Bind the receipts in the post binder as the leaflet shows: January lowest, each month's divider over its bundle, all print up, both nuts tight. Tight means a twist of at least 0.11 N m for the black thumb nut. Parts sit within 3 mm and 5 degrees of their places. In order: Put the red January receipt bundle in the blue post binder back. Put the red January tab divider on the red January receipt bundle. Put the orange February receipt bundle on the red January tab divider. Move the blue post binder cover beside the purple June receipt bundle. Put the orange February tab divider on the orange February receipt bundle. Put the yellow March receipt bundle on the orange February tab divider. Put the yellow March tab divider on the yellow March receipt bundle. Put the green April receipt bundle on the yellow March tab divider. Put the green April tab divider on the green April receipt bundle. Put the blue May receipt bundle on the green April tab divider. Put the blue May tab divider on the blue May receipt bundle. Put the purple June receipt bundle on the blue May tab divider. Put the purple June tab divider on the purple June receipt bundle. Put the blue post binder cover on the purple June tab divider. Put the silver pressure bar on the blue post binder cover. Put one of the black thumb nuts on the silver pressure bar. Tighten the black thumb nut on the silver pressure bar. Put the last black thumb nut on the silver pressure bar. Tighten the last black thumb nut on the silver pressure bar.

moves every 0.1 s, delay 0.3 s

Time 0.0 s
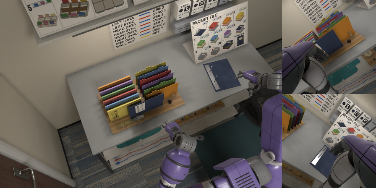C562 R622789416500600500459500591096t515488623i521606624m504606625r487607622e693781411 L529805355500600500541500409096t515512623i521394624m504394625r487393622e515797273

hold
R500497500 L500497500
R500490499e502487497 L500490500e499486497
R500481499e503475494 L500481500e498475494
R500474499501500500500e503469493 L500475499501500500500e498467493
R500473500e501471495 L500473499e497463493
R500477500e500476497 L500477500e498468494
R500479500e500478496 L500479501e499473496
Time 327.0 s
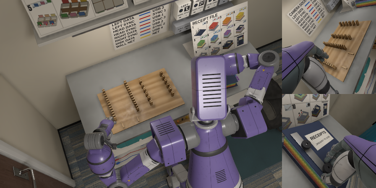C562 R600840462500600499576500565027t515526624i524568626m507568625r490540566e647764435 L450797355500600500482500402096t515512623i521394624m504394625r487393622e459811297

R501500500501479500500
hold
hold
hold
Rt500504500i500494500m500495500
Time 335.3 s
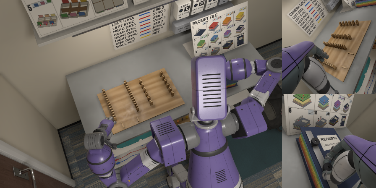C562 R600840462499600500564501577014t515532624i524561625m506561625r490541560e658770428 L450797355500600500482500402096t515512623i521394624m504394625r487393622e459811297

R501500500500556500500t502520493i498489496m499492497r500501498e476492512
R500500499500556499500t502518493m499493497
R500500499500556500500t502517495i498490497r500501499
R501500499500556500500t502516495i498491497m500494498e498507502
R501500499500557500500t501515495
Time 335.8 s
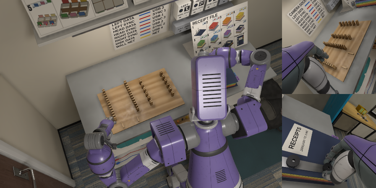C562 R600840463500600501599500483014t515532624i524561625m506561624r490542556e639767439 L450797355500600500482500402096t515512623i521394624m504394625r487393622e459811297

R500500499500555501500i499492497m500496498
R500501499500555501500t501515495m500496498
R500500499500556501500t501514496e522503488
R500500499500555501500t502516495
R500500499500555501500t503519494i498491497m500494498
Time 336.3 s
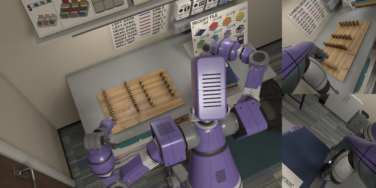C562 R600840463500600501536500407014t515532624i524561625m506561624r490543555e639771440 L450797355500600500482500402096t515512623i521394624m504394625r487393622e459811297

R500500499500557500500
R500500499500556500500
R500500499500556501500
R500500499501557501500
R500500499501557500500t503517494m500495498
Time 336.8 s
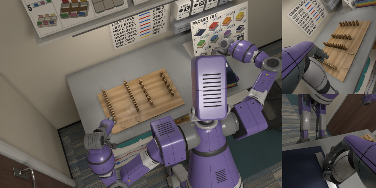C562 R600840463501600500439501421014t514532624i525560625m506561624r490543555e654773431 L450797355500600500482500402096t515512623i521394624m504394625r487393622e459811297

R499500499501544501500
R499500499501522502500
hold
hold
hold
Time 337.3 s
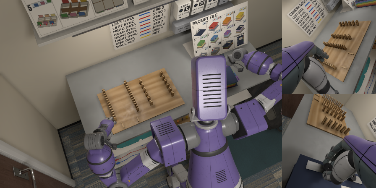C562 R600840462500600500400500499014t514532624i525560625m506561625r490543555e672775414 L450797355500600500482500402096t515512623i521394624m504394625r487393622e459811297

R499500500500495499500t502509498i499496499m500497499
R499500500500488499500t500501500i500501500m500499500
R499501499501471499500t500499500m500501500
R500501499501454500500t499499500i500502500m500502500e476494534
R500501500500446500500t500498500i500502500m500503500
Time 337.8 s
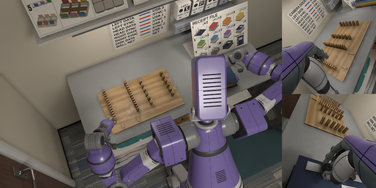C562 R600840463500600499400500497014t514531624i525560625m506561625r490543555e672776413 L450797355500600500482500402096t515512623i521394624m504394625r487393622e459811297

R500500500500445500500t500498500i500503500m500503500
R499500500500445499500t500497500i500503500m500503500
R499500500500445499500t499498499
R500500501500444499500
R500501500500443499500t501500500i500502500m500501500r500498505e468496521
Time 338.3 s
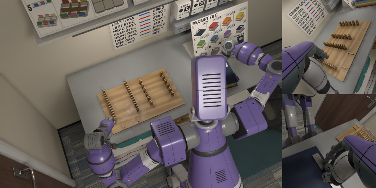C562 R600840462499600500436500423022t514527624i525564625m506565625r490543555e659774427 L450797355500600500482500402096t515512623i521394624m504394625r487393622e459811297

R500500500501443499500i499502500r500499505
R500500500501444499500t501500501i499503500m500501500r500499505
R500500501501444499500r500499505e483488508
R500500501501445499500i500501500r500499505e487481505
R500500501501445499500
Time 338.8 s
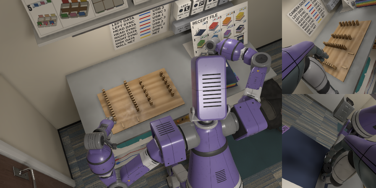C562 R600840462499600500533500406025t515526624i524567625m506567625r490542560e642773439 L450797355500600500482500402096t515512623i521394624m504394625r487393622e459811297

R501500500500445499500e501489498
R501500500500446500500r500500501
R500500500500445500500
R500500500500445500500e520493488
R500500500500446500500
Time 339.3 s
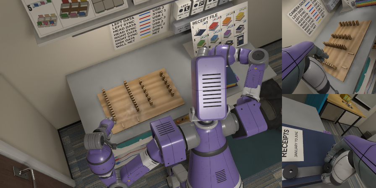C562 R600840462500600500598500478027t515526624i524568625m506567625r490541565e637767440 L450797355500600500482500402096t515512623i521394624m504394625r487393622e459811297

R500500500500445500500
R499500499500445501500e542510470
R499500499500446501500e548520462
R500500500501450501500
R499499501501466501500i500495499
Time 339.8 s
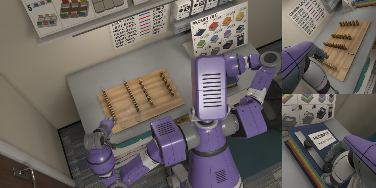C562 R600840462500600499576500565027t515526624i524568625m506567625r490541566e649764434 L450797355500600500482500402096t515512623i521394624m504394625r487393622e459811297

R498499500501487500500i501494499
Ri501493499
R497500500500500501500i501492499
Ri501492499
Rt500505500m501496500
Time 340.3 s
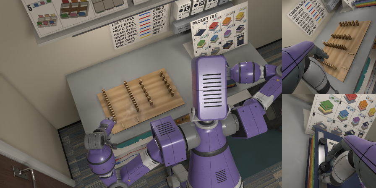C562 R601840462501600500517499599029t515526624i523572626m506567625r490541566e667771420 L450797355500600500482500402096t515512623i521394624m504394625r487393622e459811297

Ri501492499
R498500500500510501500t500505500m500496500
R498501500499532501500t500504500i501492499m500496500
R499501500499549501500t500499500i500494500
R499501501500556500500t502513496i499495498m500495498r500500499
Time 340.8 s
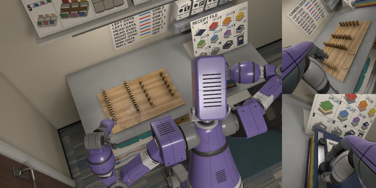C562 R601840462501600500519499598023t515529625i523570626m507564625r490541566e667771420 L450797355500600500482500402096t515512623i521394624m504394625r487393622e459811297

R500501502500557499500t505527490i498489496m499490495r500500497
R499500501500557499500t507532487i498489495m499489494e462496527
R500500502500558499500t508522492i499493498m500495498r500500497e465488520 Le500500501
R501499502500559499500t508517494r500500497e471489514
R502499502500559499500t509513496m500501502
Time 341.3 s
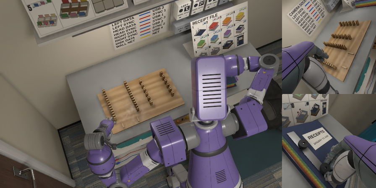C562 R600840462499600500588501548007t510535623i523561624m506555622r490541564e649770434 L450797354500600500482500402096t515512623i521394624m504394625r487393622e459811297

R501499502500559500500t506507498i500496499m500500501r500500497
R500500501500559500500t504501501i500500501m500500501r500501497e496508503
R500500502500558500500t505496502i501503502m500501501
R501501503500558500500t505485505i501507502m500505502r500499506
R501501502499558500500t505483505r500499508
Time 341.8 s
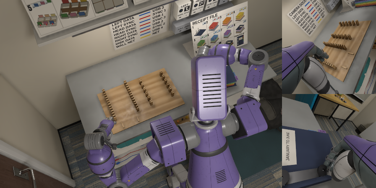C562 R600840462500600500586500448000t511545620i523554623m506556623r490541560e637769440 L450797354500600500482500402096t515512623i521394624m504394625r487393622e459811297

R502501502499558500500t507481505r500499506e520503489
R501501502500559500500t508482504r500500503
R502502503500558500500t508483503
R502502502499559501500t507484503
R502501502499558501500
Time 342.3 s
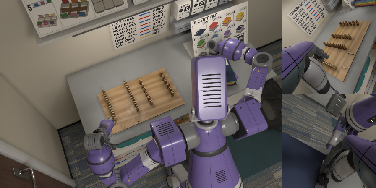C562 R600840462500600500500500400007t512538623i524561625m506561625r490540565e643772438 L450797354500600500482500402096t515512623i521394624m504394625r487393622e459811297

R500500501499558501500t499495501i500501500
R500500500500557501500t497512498i500499500m500498499r500500499
R500500500500558501500t497521495i499496499m500495498r500500497
R500499500500547502500t499525493i499493498m500493497
R499498500500525502500t498500500i500501501m500502501r500500501
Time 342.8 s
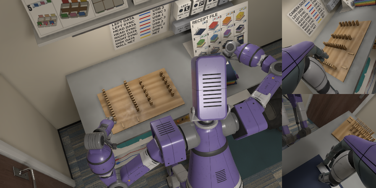C562 R600840462501600501414501450023t519523626i524561625m506561625r490540566e662774425 L450797355500600500482500402096t515512623i521394624m504394625r487393622e459811297

Rt499496501
Rt500495501
R499500501499501501500
Rt500499500
Rt500501500
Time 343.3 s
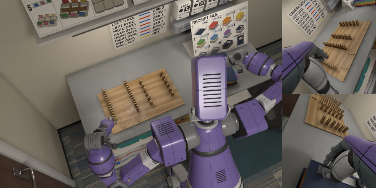C562 R600840462500600501400500500011t515534624i523560625m506560625r490540566e673776412 L450797355500600500482500402096t515512623i521394624m504394625r487393622e459811297

R501500500500498500500t500496500i500505500m500505500
R501500500500495500500t500494500i500507500m500507500
R501500501500484500500t500494500
R501500501500464499500
R501500501500450499500e473495536
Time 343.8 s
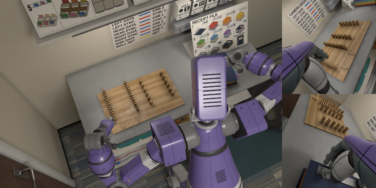C562 R600840462500600500400500498017t515531624i524563626m506563625r490540566e673776413 L450797355500600500482500402096t515512623i521394624m504394625r487393622e459811297

R500500500500446500500
R499500500500446500500
R499500500499444499500e462496534
R500500500500444499500
R499500501500443499500
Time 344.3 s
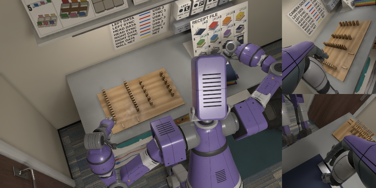C562 R601840463499600501428500431026t515526624i524568626m506567625r490540566e662774425 L450797355500600500482500402096t515512623i521394624m504394625r487393622e459811297

R498501501500444499500t495500500
R497501501500445499500t493499500e474494515
R497500500500444499500t492499500
R498500500500443499500t491497500e482484508
R498500501500444499500t491496500
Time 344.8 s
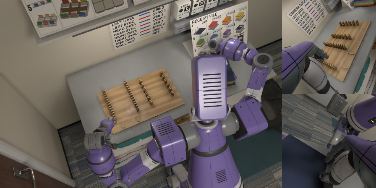C562 R601840463499600500520500402025t520527624i524568626m506567625r490540566e644773438 L450797355500600500482500402096t515512623i521394624m504394625r487393622e459811297

R498500501501445500500t492494500e496486501 Le500500500
R499501501501443500500t495493500
R500500500500444499500t498495500
R500500500500446499500t501497500e515493491
R500500500500445500500t503499501
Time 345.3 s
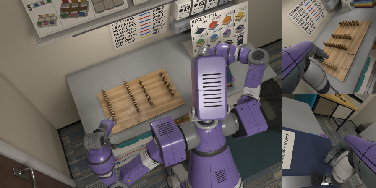C562 R600840463499600500594501467026t511526624i524568626m506567625r490540566e637767440 L450798355500600500482500402096t515512623i521394624m504394625r487393622e459811297

R500500499500445500500t503501501
R500501499500444500500t503502501
R500501499500446501500t502502500e543515467
R500501499500446501500t502502500
R501501500501456500500e539521461 Le500500500
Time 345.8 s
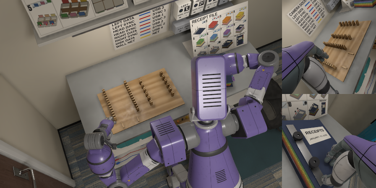C562 R600840463500600500577500563029t513523625i524568626m506567625r490540566e647764435 L450797355500600500482500402096t515512623i521394624m504394625r487393622e459811297

R501500500501476500500
hold
R500500501
hold
Rt500506500i500494500m500496500
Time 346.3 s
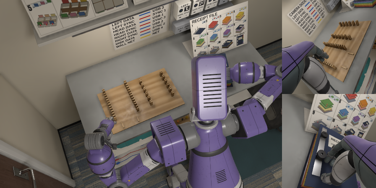C562 R601840462501600500517500599027t515526625i524568626m506567625r490540566e667771420 L450797355500600500482500402096t515512623i521394624m504394625r487393622e459811297

hold
Rt500506499i500494499m500495500
Rt500505499i500495499m500495500
Rt500501500i500499500m500498500
Rt500508498i499496499m500497499r500500499
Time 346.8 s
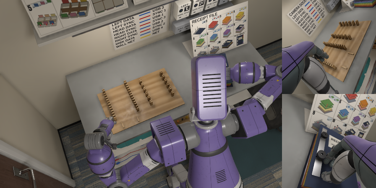C562 R601840463500600500517500598018t515530625i524563626m506564625r490540566e667772419 L450797355500600500482500402096t515512623i521394624m504394625r487393622e459811297

Rt499499500i500499500m500499500r500501500
Rt500506498i500497499m500497499
Rt502515494i499493497m500492496r500500498
Rt500500501i500501500m500499500r500499500
Rt501506498i499497499m500497499r500500498
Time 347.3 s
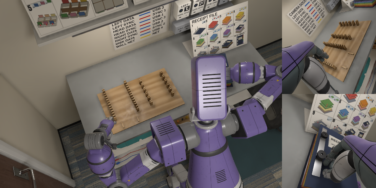C562 R601840463500600500518500598008t515536623i523558625m506560625r490540566e667772419 L450797355500600500482500402096t515512623i521394624m504394625r487393622e459811297

Rt501511495i499493498m499495498r500500497
R500500500500510500500t499494502i501502502m500503502r500500501
R500500500500531500500
R500501501500548500500
R500501501500554500500i500502500e458494539
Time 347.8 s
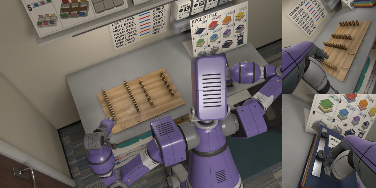C562 R601840463500600500519500598000t516545620i523554623m506553622r490540563e667772419 L450797355500600500482500402096t515512623i521394624m504394625r487393622e459811297

R500500501500556499500
R500500500499555499500e465497526
R500501499499556500500t501499500e468494521
R500500500500556500500e472489515 Le500501500
R500499501500556499500t501497501
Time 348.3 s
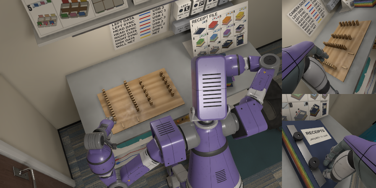C562 R601840463500600500588500548008t514536624i524559625m506559625r490540566e650769434 L450797355500600500482500402096t515512623i521394624m504394625r487393622e459811297

R501500500499555499500
R501500500499555500500t500499500e496508503
R501500500500554500500
R500501500500555500500
R500501499500554500500e513506494
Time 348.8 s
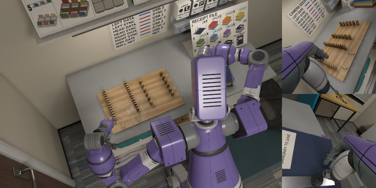C562 R601840463500600500587500451010t515534625i524559625m506559625r490540566e638768440 L450797355500600500482500402096t515512623i521394624m504394625r487393622e459811297

R501500499500554501500
R501500499500555501500
R501500500500554500500
R500500499500554500500
R500500499500546501500
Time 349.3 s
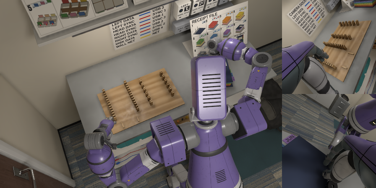C562 R601840463500600500504500400010t515534624i524559625m506559625r490540566e643772438 L450797355500600500482500402096t515512623i521394624m504394625r487393622e459812297

R500500500500523501500
hold
R499500500500500500500
hold
hold
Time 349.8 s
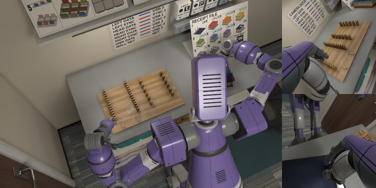C562 R601840462500600500438500422010t515534624i524559625m506559625r490540566e657774429 L450797355500600500482500402096t515512623i521394624m504394625r487393622e459812297

Rt500495500i500506500m500508500
Rt500489500i500511500m500515500
Rt500488500i500512500m500518499
Rm500515499
Ri500504500m500507500
Rm500498501
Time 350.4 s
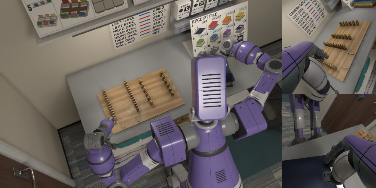C562 R601840462500600500438500422025t515527624i524566625m506568625r490540566e657774429 L450797355500600500482500402096t515512623i521394624m504394625r487393622e459812297

R500497500m500494501
R500490500
R500484500m500497500
R500482500
R500486500
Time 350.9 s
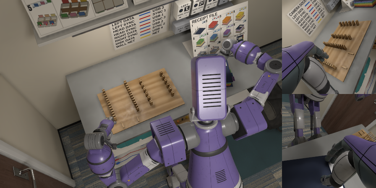C562 R601839462500600500438500421037t515521624i524572625m506574625r490540566e657774429 L450797355500600500482500402096t515512623i521394624m504394625r487393622e459812297

R500493500
hold
hold
hold
R498500503500490500500t500501500i500499500m500499500
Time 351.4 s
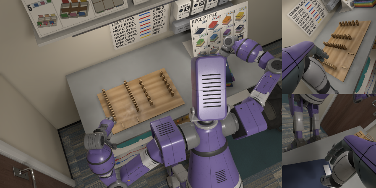C562 R601833462500600500438500421036t515521624i524572625m506572625r490540566e658772428 L450797355500600500482500402096t515512623i521394624m504394625r487393622e459812297

R496500507500478500500t501508499i500496499m500496499r500500499
R492501511500465500500t500503500i500499500m500499500r500501500e466495526
R491501512500458500500t501509498i500496499m500496499r500500498
R490500513501455500500t499496501i500502501m500501501r500500501
R490500513501455499500
R493500510500463499500e469493514
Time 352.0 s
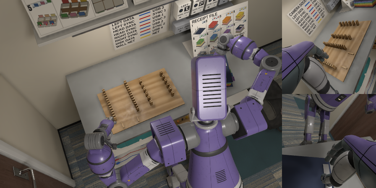C562 R599833465499600500464500407029t516526624i524570625m506570625r490540565e649771434 L450797355500600500482500402096t515512623i521394624m504394625r487393622e459811297

R495501506500472499500t500498500m500501500e478488508
R499500502501485499500
R500500500
R500500500500500500500
hold
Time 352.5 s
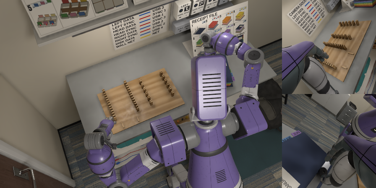C562 R595833470500600500533500406034t515522625i524572626m506571626r490540566e631768442 L450797355500600500482500402096t515512623i521394624m504394625r487393622e459811297

hold
hold
hold
R500508500
R500516500
R501517500
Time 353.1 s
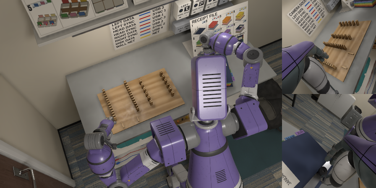C562 R595833470500600500537500407034t515523624i524572626m506571625r490540566e631768442 L450797355500600500482500402096t515512623i521394624m504394625r487393622e459811297

R500512500
R500507500
R500503500
hold
hold
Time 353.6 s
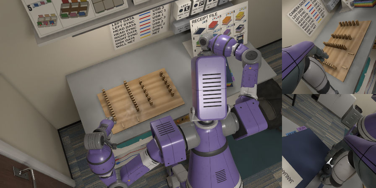C562 R595839470500600500537500407034t515522624i524572626m506571625r490540566e630771443 L450797355500600500482500402096t515512623i521394624m504394625r487393622e459811297

hold
hold
hold
R499499500
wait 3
R501500500t500506500i500493500m500494500
R502500499t500511500i500488500m500489500
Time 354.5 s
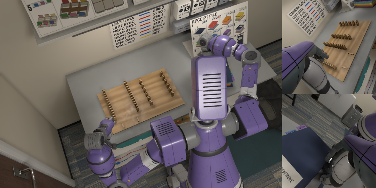C562 R595839470500600500537500407034t515522624i524572626m506571625r490540566e630771443 L450797355500600500482500402096t515512623i521394624m504394625r487393622e459811297

Rt500505499i500497499m500498499
Rt502518495i499491497m500492497r500500498
Rt503530488i498486495m499487494r500500497
R500500500500502500500t503530488i498485495m499486494r500500497
R500500499500516500500t503532486i498486495m499486494r500500497
R500500499500531500500t504534483i498486494m500484492r500500497
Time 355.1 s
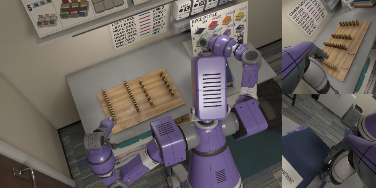C562 R595839470500600500537500407016t516531623i523562624m506563624r490540565e631771443 L450797355500600500482500402096t515512623i521394624m504394625r487393622e459811297

R500500499500539500500t504536482i497485494m500483492r500500497
R500500498500538500500t504537481i497483493m499481491r500500497
R500499499500525501500r500501497e514498494
hold
Rt502534483i497488495m503482492r500501498
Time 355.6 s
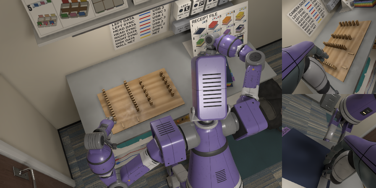C562 R595840470501600500493500400012t516534623i524559624m507562624r490540560e635772441 L450797355500600500482500402096t515512623i521394624m504394625r487393622e459811297

Rt500531484m504483492r500501498
Rt498523490i498492497m502486494
Rt499509497i500497498m498494497r500500501
R499500500t500501500i501500500m497499499
Rt500499500i500501500m499501500
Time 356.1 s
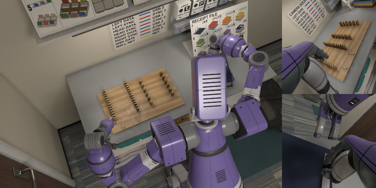C562 R595839470500600500478500402009t519535623i524557624m506562625r490542557e639772440 L450797355500600500482500402096t515512623i521394624m504394625r487393622e459811297

Rt500499499i500501500m499502500
Rt500499499i500502500m499502500
Rt499494500i500506500m499506500r500499501
Rt497489501i500513501m502509501r500499504
Rt496489501i499514501r500499506
